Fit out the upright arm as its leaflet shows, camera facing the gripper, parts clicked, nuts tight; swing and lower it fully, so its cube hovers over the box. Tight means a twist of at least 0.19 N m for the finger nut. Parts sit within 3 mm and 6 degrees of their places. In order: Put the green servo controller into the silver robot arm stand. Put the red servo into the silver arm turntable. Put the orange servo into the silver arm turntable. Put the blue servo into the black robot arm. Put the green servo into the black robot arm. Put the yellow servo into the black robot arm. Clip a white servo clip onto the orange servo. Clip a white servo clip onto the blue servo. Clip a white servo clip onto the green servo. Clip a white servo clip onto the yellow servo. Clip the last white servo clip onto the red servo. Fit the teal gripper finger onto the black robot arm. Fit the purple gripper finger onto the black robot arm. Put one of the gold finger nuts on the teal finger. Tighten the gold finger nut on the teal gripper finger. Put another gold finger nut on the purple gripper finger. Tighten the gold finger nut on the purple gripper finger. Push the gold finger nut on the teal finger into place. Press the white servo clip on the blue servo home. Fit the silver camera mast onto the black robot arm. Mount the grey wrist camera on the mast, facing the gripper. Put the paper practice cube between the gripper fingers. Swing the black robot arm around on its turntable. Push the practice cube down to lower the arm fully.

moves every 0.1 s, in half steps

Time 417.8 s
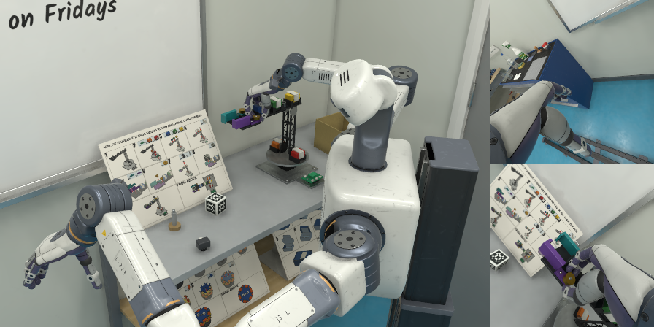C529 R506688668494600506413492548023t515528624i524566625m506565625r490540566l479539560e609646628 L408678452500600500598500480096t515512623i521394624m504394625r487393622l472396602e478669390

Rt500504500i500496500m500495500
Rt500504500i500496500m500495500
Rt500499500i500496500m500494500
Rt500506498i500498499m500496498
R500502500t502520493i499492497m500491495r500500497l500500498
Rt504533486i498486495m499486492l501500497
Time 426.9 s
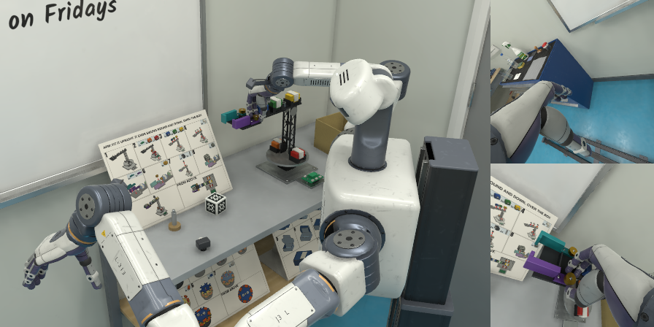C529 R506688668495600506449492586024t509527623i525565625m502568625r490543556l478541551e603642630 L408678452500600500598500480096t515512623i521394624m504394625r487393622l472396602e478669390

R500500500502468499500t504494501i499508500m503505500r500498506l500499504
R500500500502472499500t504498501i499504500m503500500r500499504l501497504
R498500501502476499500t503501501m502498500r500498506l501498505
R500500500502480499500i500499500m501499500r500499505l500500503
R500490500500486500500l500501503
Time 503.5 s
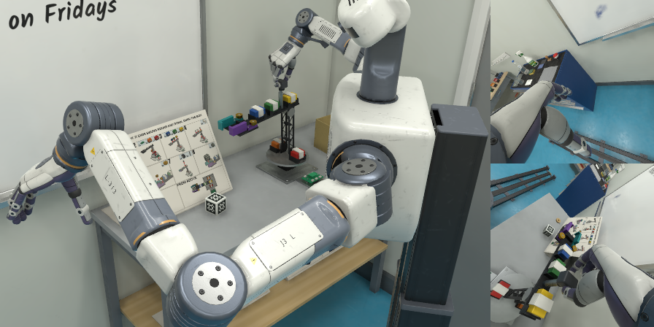C529 R527669697490597521424506436015t515525624i515566625m506545563r490543556l478542551e589631638 L408640452500600500598500480096t515512623i521394624m504394625r487393622l472396602e478631390

R500502507
R502504506
R502502503
R503500501
R504502502
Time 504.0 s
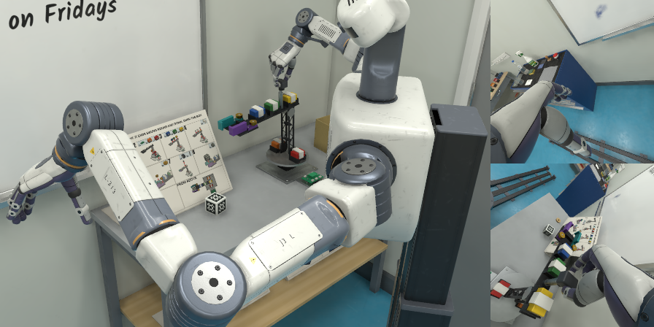C529 R528669698490597521424506436015t515526624i515566625m506545563r490543556l478542551e589631638 L408640452500600500598500480096t515512623i521394624m504394625r487393622l472396602e478631390

R504500499
R504498499
R503502498
R500504500
R500506500
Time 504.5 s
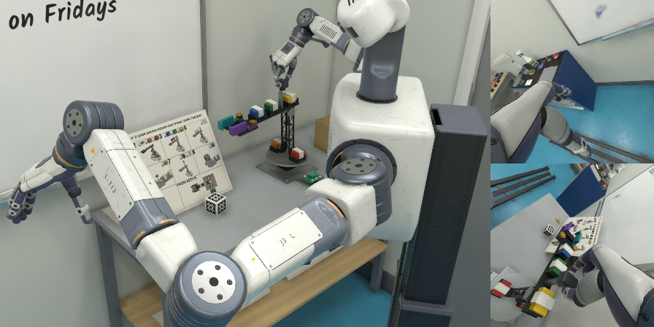C529 R529669697490597521424506436015t515525624i515566625m506545563r490543556l478542551e590631638 L408640452500600500598500480096t515512623i521394624m504394625r487393622l472396602e478631390

R500508500
R498508501
R497506502
R499504503
R500502500
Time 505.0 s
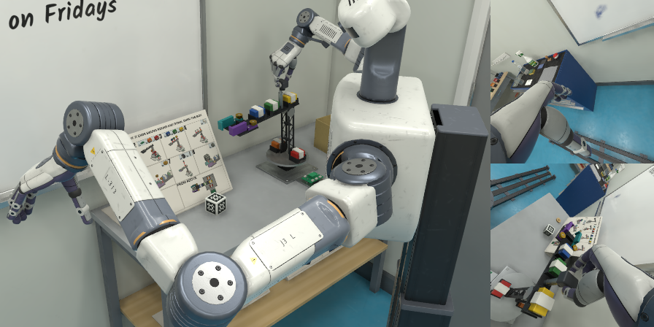C529 R528669697490597521424506436015t514526624i515566625m506545563r490543556l478542551e590631638 L409640452500600500598500480096t515512623i521394624m504394625r487393622l472396602e478631390

R500504500
R500506500
hold
R500508500
hold
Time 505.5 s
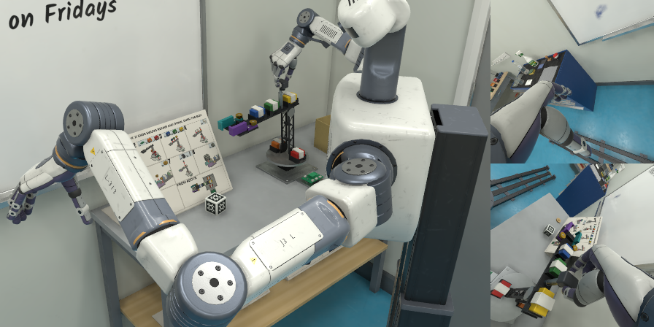C529 R528669697490597521424506436015t514525624i515566625m506545563r490543556l478542551e590631638 L408640452500600500598500480096t515512623i521394624m504394625r487393622l472396602e478631390

R502504499
hold
R501506502
hold
R501508502
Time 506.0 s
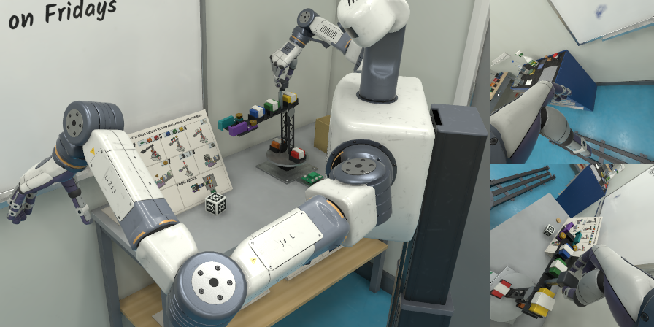C529 R529669697490597521424506436015t514526624i515566625m506545563r490543556l478542551e590631638 L408640452500600500598500480096t515512623i521394624m504394625r487393622l472396602e478631390

hold
R500506500
R499504498
R500504500
R501506502
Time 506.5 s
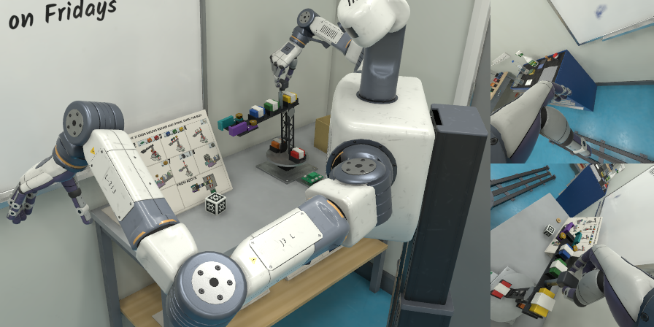C529 R529669697490597521424506436015t514526624i515566625m506545563r490543556l478542551e591631638 L408640452500600500598500480096t515512623i521394624m504394625r487393622l472396602e478631390

hold
R501508502
R500508500
R499506498
R498504501
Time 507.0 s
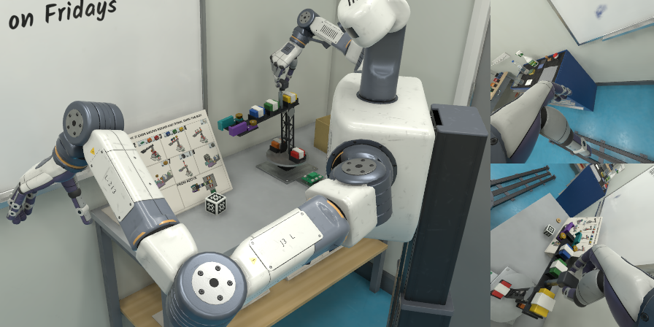C529 R529669697490597521424506436015t514525624i515566625m506545563r490543556l478542551e591631638 L408640452500600500598500480096t515512623i521394624m504394625r487393622l472396602e478631390

hold
R499506503
hold
R500508500
hold
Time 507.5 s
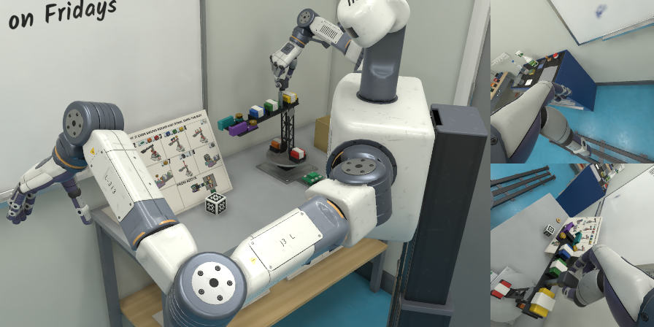C529 R529669697490597521424506436015t514525624i515566625m506545563r490543556l478542551e590631638 L408640452500600500598500480096t515512623i521394624m504394625r487393622l472396602e478631390

R496506498
R498504501
hold
R502506503
hold
